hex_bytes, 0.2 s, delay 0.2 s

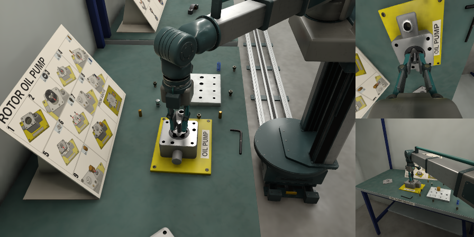R -15 529 565, 0 100 0, 97 0 -26, 18. Base. Camera 1477, -2 67 74, 100 3 0

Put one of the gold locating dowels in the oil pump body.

80B80978F800800800B9A800800800
